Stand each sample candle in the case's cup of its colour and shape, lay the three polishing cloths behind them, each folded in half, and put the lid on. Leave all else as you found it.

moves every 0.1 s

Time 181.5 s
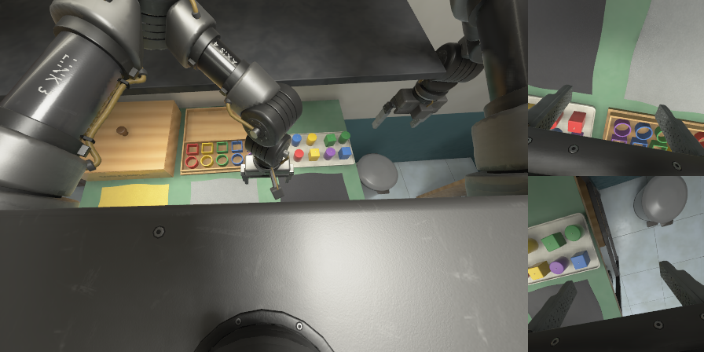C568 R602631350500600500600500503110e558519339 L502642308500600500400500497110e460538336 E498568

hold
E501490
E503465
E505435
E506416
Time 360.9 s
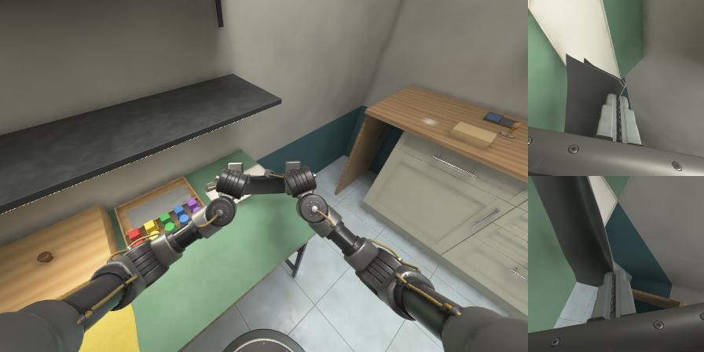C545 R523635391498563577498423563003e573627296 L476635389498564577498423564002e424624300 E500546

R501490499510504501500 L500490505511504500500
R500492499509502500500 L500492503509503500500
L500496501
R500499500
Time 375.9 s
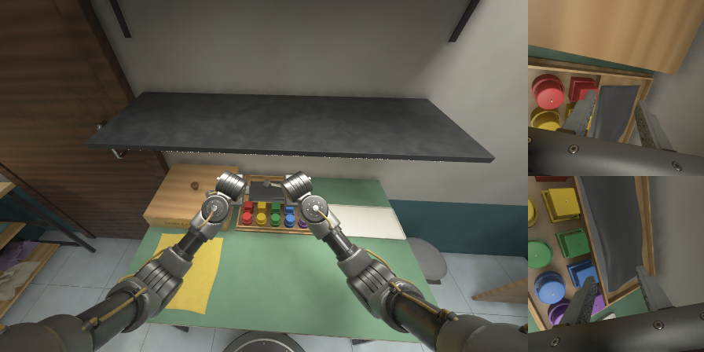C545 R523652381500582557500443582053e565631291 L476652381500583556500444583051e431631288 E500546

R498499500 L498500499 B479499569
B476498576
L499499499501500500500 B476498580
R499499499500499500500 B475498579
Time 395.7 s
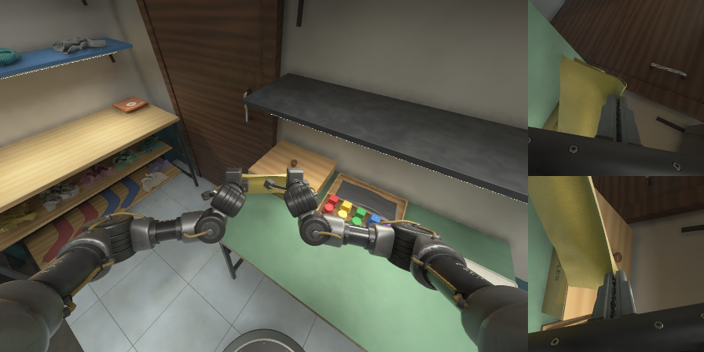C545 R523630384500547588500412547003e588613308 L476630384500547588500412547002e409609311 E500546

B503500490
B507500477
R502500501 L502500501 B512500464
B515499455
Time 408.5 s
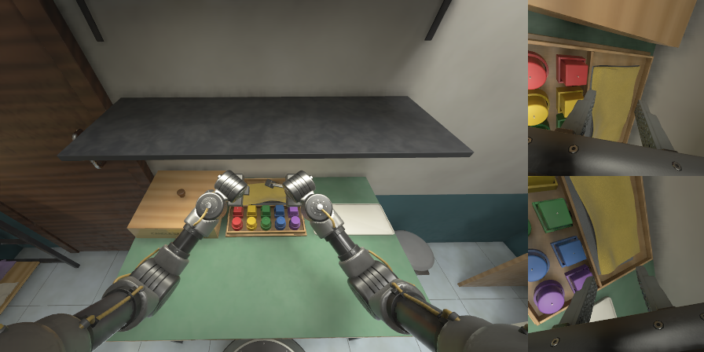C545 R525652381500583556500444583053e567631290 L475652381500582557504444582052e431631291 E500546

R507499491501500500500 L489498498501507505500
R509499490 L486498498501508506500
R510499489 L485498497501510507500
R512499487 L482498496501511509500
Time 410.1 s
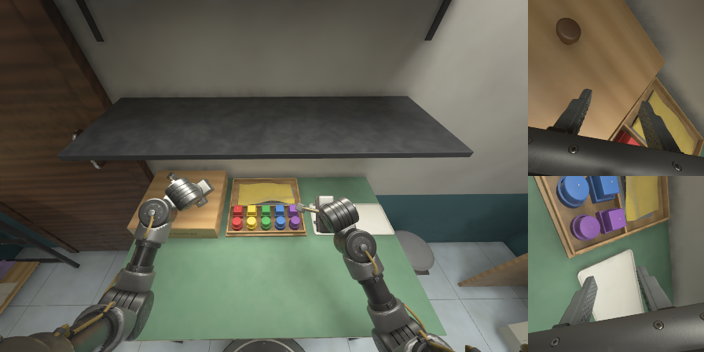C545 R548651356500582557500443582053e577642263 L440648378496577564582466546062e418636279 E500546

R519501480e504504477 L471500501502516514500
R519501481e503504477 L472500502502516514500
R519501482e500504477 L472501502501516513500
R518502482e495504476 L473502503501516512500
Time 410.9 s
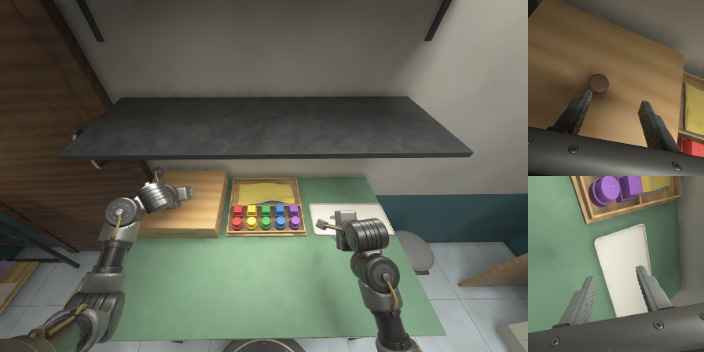C545 R560652343500582557500443582053e573645246 L421649379498573568599494509062e403633277 E500546

R512502489e491501487 L484501502501509508500
R510502491e492501489 L486501502501506505500
R509501492e494501491 L488501501
R507501493e495500493 L490501501
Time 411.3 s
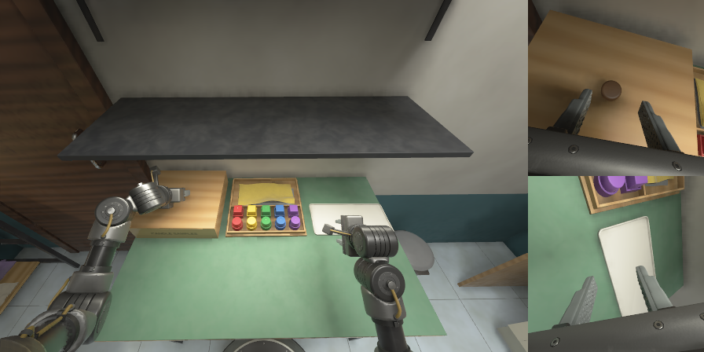C545 R564652339500582557500443582053e569646241 L415650380499572569600500502062e397630276 E500546

R505500495e496500494 L493501501
R503500497e498500497 L496500500
R502500499e500500499
Re501500500
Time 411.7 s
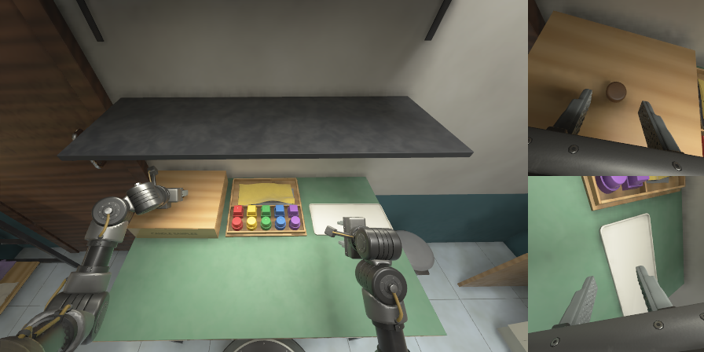C545 R565652338500582557500443582053e568646239 L414650380499572569600500502062e396630276 E500546

hold
hold
L500503502500500500486
L500505505
L500508508
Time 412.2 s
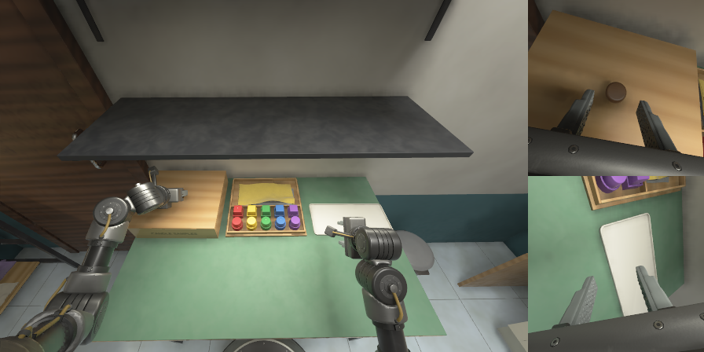C545 R565652338500582557500443582053e568646240 L414651381499573569600500502050e396630276 E500546

L500509509
L501511510
L501512511
L500511510
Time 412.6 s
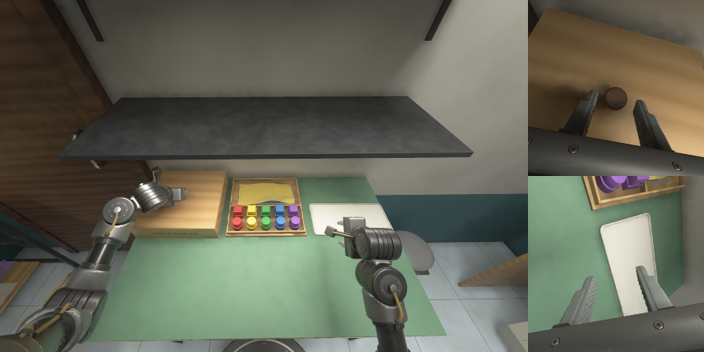C545 R565652338500582557500443582053e568646239 L414655384499573569600500502048e395629277 E500546

L500510509
L500508507
L500505506
L500502503
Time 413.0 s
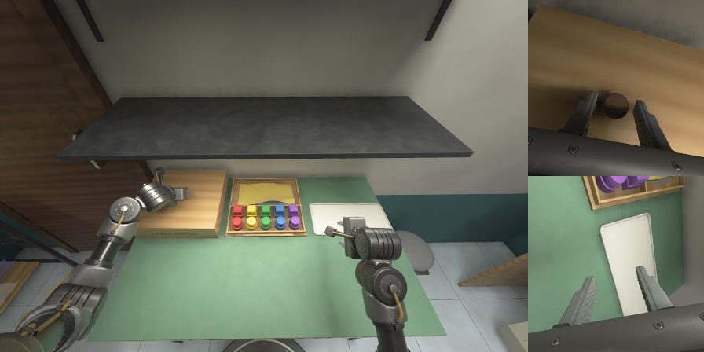C545 R565652338500582557500443582053e568646239 L414658387499573569600500502048e394628278 E500546

hold
hold
L500500500500500500460
L500500500500500500460
L500500500500500500460
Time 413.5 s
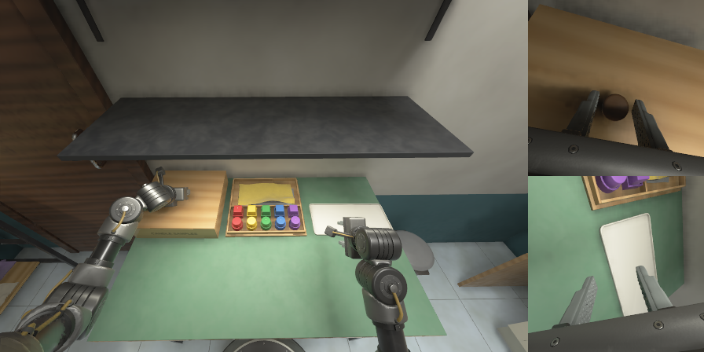C545 R565652338500582557500443582053e568646239 L414658388499572569600500502037e394628278 E500546

L500500500500500500460
L500500500500501500468
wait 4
L500500500500500500500
hold
hold
L500498500
L500495500
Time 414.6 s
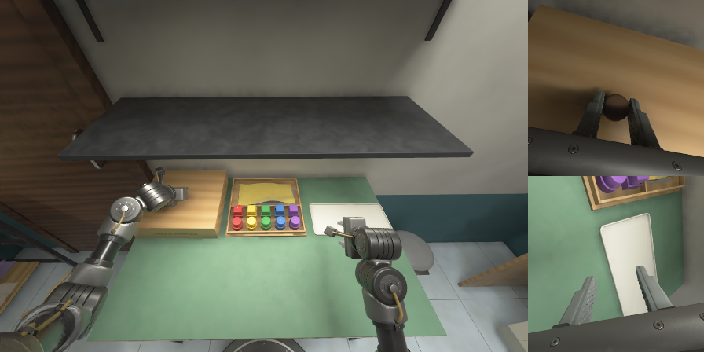C545 R565652338500582557500443582053e568646239 L414658388499573569600500502031e394628278 E500546

L500491500
L500487500e505500503
L501485499
L502482499
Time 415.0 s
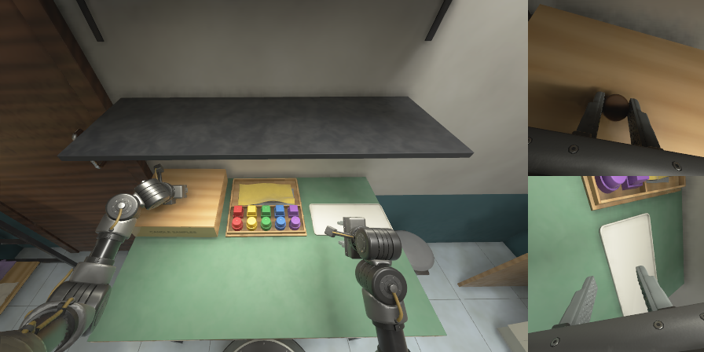C545 R565653338500582557500443582053e568646239 L414654388499573569600500502031e396628279 E500546

L501479499
L500477500
L500478500
L500478500
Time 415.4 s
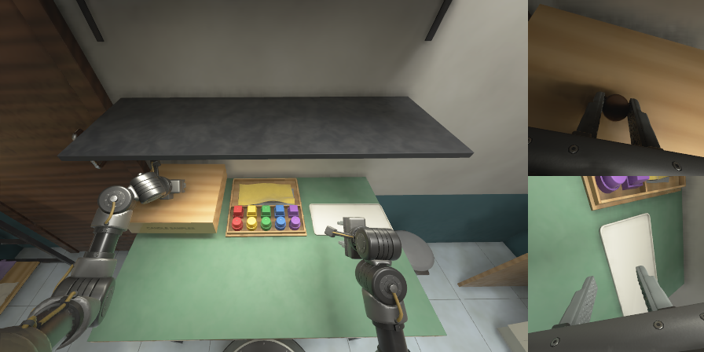C545 R565653338500582557500443582053e568646239 L414647388499573569600500502031e398627282 E500546

L500480500
L500482500
L500485500e509499509
L501488499e508500507
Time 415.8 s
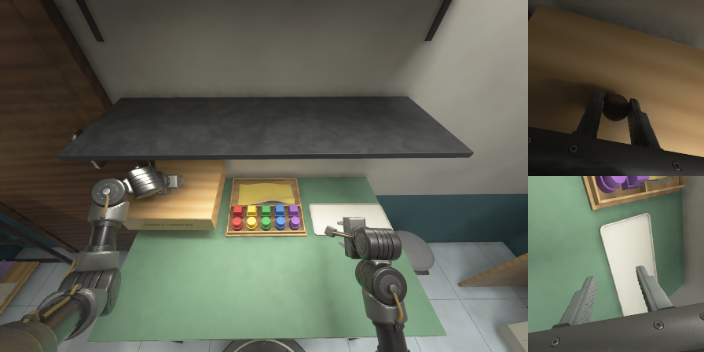C545 R565653338500582557500443582053e568646239 L414641388499573569600500502031e400626286 E500546

Le506500504
hold
L500498499
hold
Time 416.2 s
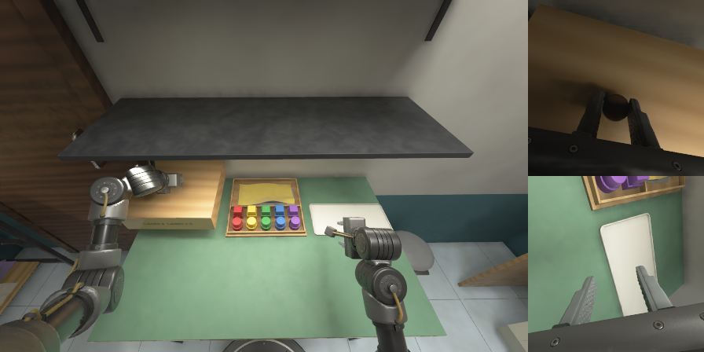C545 R565653338500582557500443582053e568646239 L414640387499573569600500502031e402626287 E500546

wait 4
L501498499
hold
hold
hold
L505499500
L509499500
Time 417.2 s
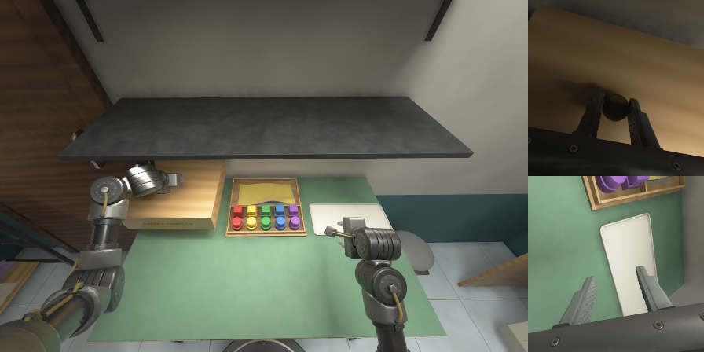C545 R565653338500582557500443582053e568646239 L415640387499573569600500502031e402626287 E500546

L514499500
L517498499
L522498499
L526498500e513504503
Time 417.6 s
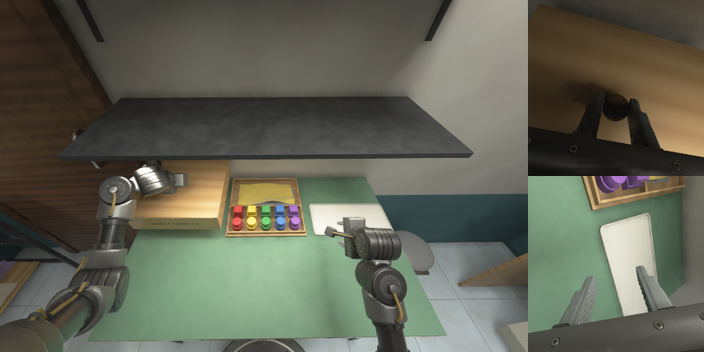C545 R565653338500582557500443582053e568646239 L420640388498573569600500502031e405627288 E500546

L531499500e514504503
L535499500e514503503
L539499500e512501505
L543498500e511500507
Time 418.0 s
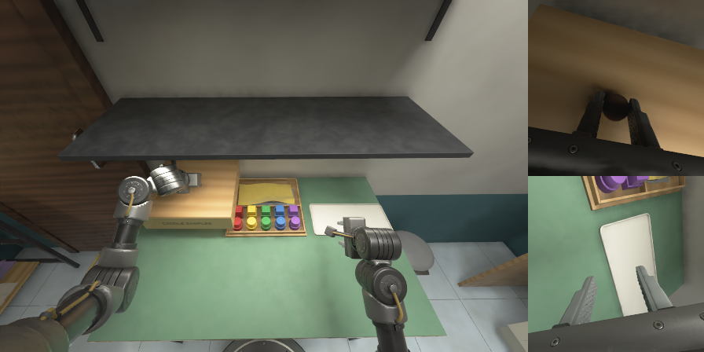C545 R565653338500582557500443582053e568646239 L433640388498573569600500503031e409628289 E500546

L545499500e511498509
L546498500e510496511
L546499500e510494513
L546499500e511493514
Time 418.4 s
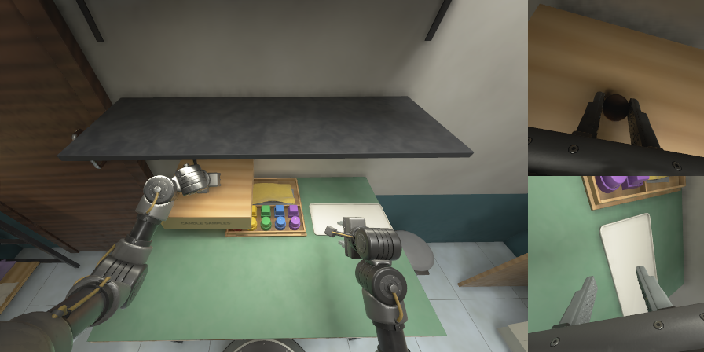C545 R565653338500582557500443582053e568646239 L449640388498573569600500503031e413626293 E500546

L546499500e513491516
L546499500e514490517
L547499500e517489518
L546499500e519489518
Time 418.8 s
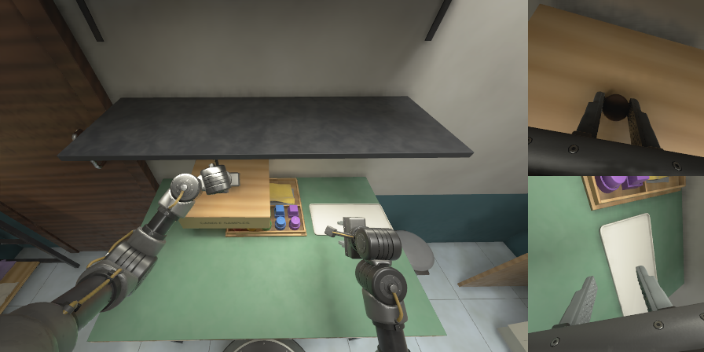C545 R565652338500582557500443582053e568646239 L466640389498573569600500503031e418622300 E500546

L546498500e522489518
L545498500500500500500e524488517
L545498500e526487516
L544499499e526487515
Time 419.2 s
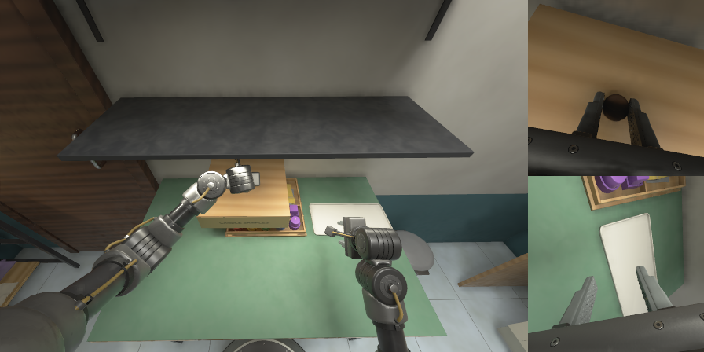C545 R565652338500582557500443582053e568646239 L483641389497573568600500504031e426618307 E500546

L541499499e525489513
L537500499e524490511
L529503500e519491508
L523508500e514492506
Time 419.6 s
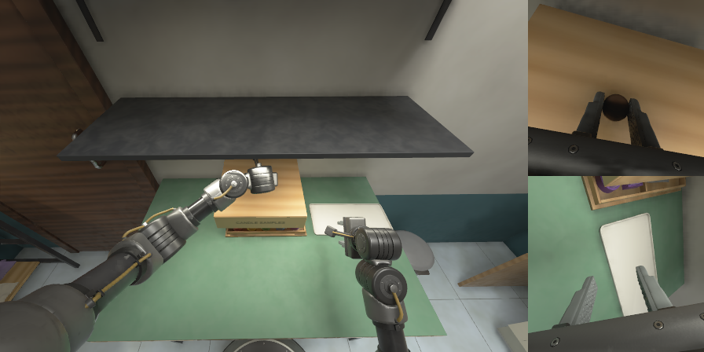C545 R565652338500582557500443582053e568646239 L497641389498573568600500503031e435613311 E500546

L514513499
L507515499
L502513499
L500509499
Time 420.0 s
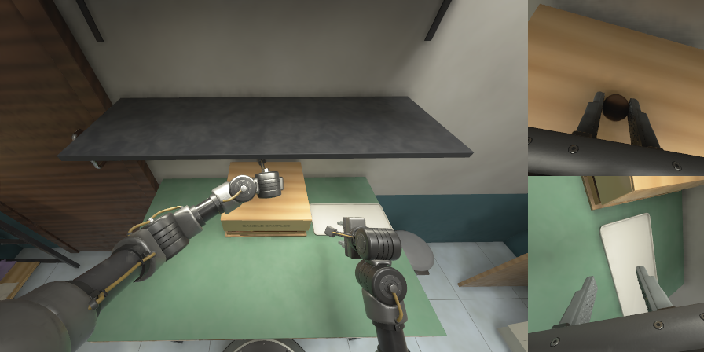C545 R565653338500582557500443582053e568646239 L501647389498573568600500503031e437612312 E500546

L499504499
hold
hold
hold
L500500499500499500500
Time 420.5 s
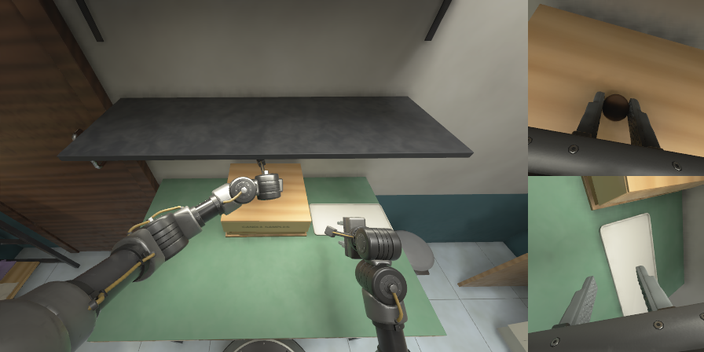C545 R565653338500582557500443582053e568646239 L501648389498573568600500503031e436612312 E500546

L500503499
L500504499
L499504500
L499502500
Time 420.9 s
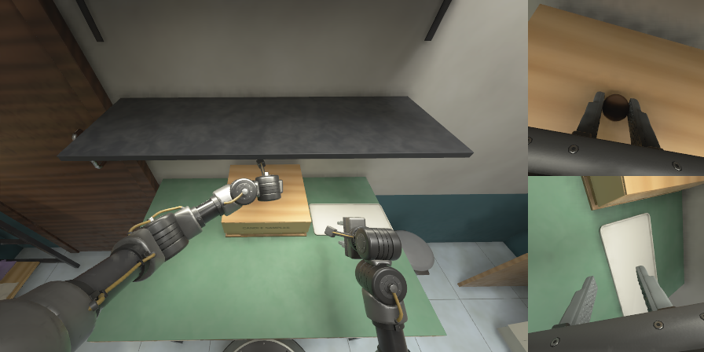C545 R565653338500582557500443582053e568646239 L501650389498573568600500504031e436612313 E500546

hold
L500499499
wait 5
L499498499
hold
hold
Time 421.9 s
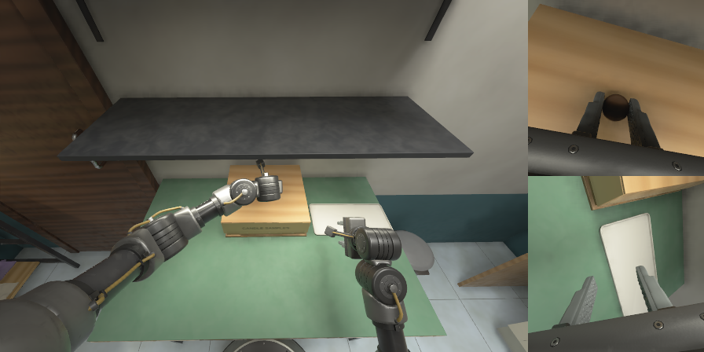C545 R565653338500582557500443582053e568646239 L501651389498573568600500504031e436612312 E500546

hold
L501499499500499500500
L501500499
L501500499
L500501499
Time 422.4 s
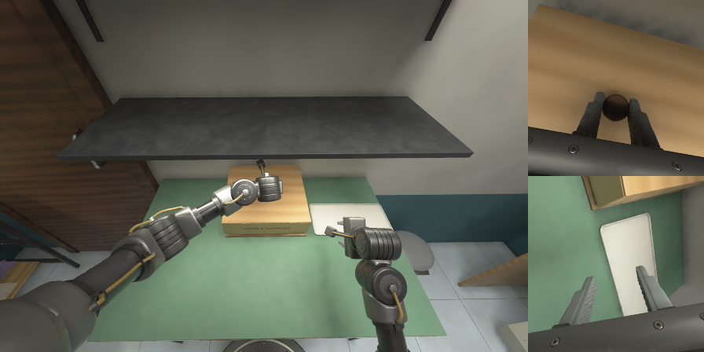C545 R565653338500582557500443582053e568646239 L501651389497573568600500505031e437612312 E500546

L500501499
L500502499
L500502499
L500502499
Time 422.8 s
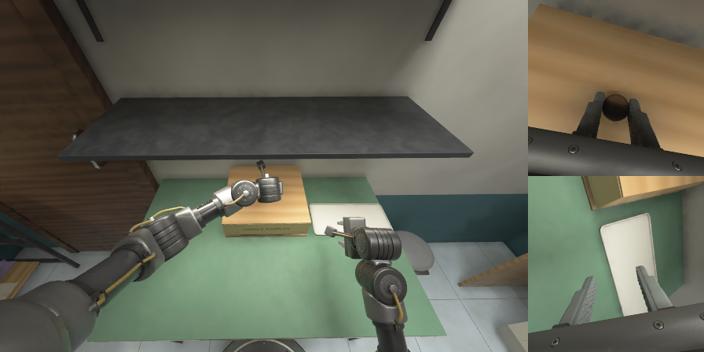C545 R565653338500582557500443582053e568646239 L501653389497573568600500504031e437612312 E500546

L500503499
L500504499
L500504499
L500504500
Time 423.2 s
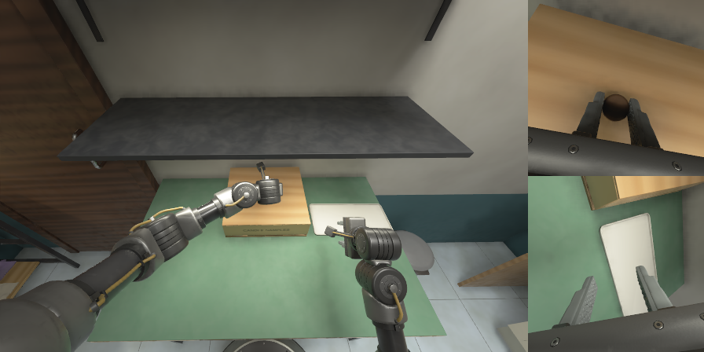C545 R565653338500582557500443582053e568646239 L501654389497573568600500505031e437612313 E500546

L500503500
L500503499
hold
hold
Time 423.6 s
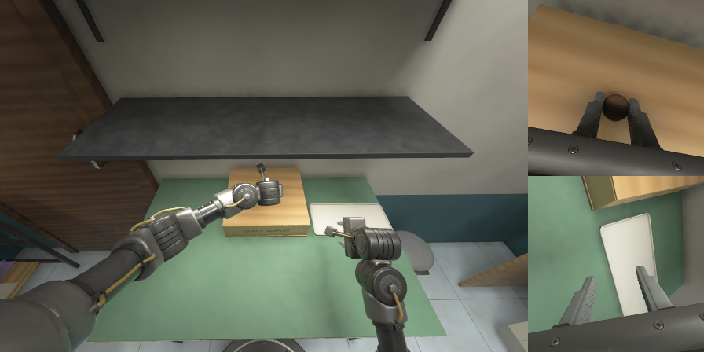C545 R565653338500582557500443582053e568646239 L501656389497573568600500505031e436612313 E500546

L500501499
hold
L500503499
L500504499
L499505499
L499506499
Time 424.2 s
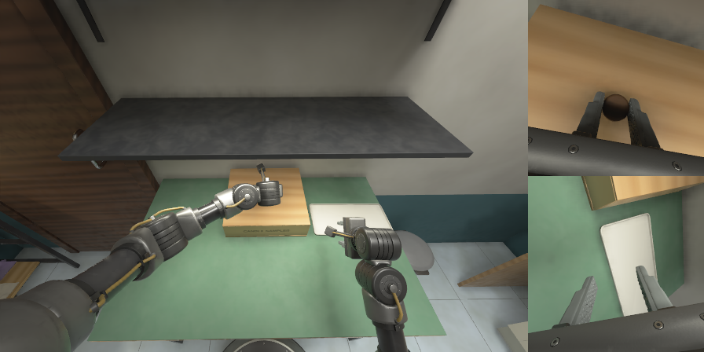C545 R565653338500582557500443582053e568646240 L501656390497573569600500505031e436612313 E500546

hold
L499507499
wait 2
L500505499499501501500
L500503499
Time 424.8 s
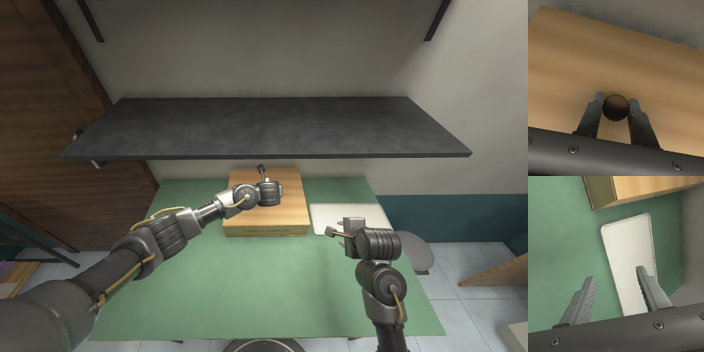C545 R565653338500582557500443582053e568646240 L501656390497572569600500505031e436611313 E500546

L500501499
L499501500499501500525
L500500500
hold
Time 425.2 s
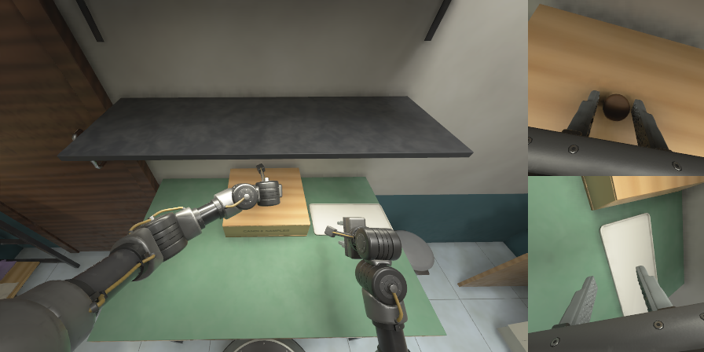C545 R565653338500582557500443582053e568646239 L501656389497573568600500504051e436612313 E500546

hold
R500500500500500500540 L500499499500500500540
R500500500500500500540 L500495496500500500540
R500500500500500500540 L500489493500500500540
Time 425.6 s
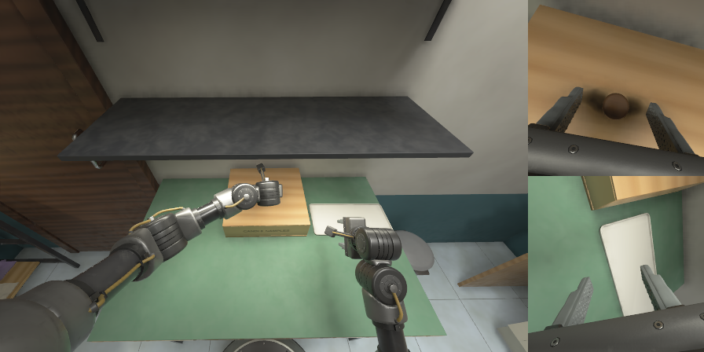C545 R565653338500582557500443582071e568646239 L501655388498573568600500504092e436612313 E500546

R500500500500500500540 L499482488
R500500500500500500532 L498478484
L492478477
L484480472
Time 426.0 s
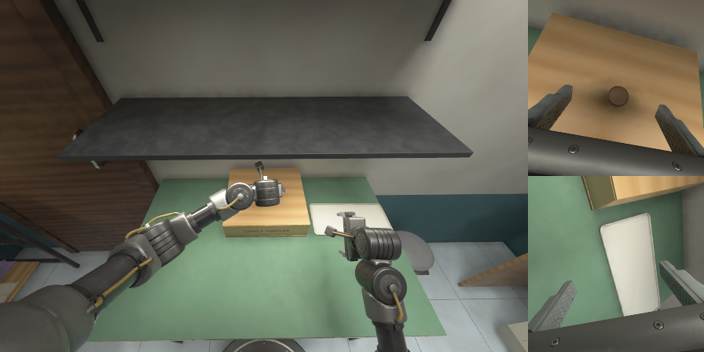C545 R565653338500582557500443582110e568646239 L499647382498573568600500503110e434615310 E500546

L474486467
L466490465
L462494463
L461496463
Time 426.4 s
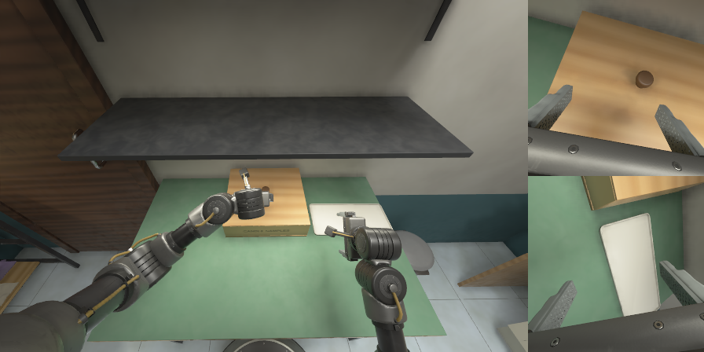C545 R565653338500582557500443582110e568646239 L487643369498573568600500503110e425624300 E500546

L462497463
L462497464e474520463
L464497466e475517464
L466497468e476513465
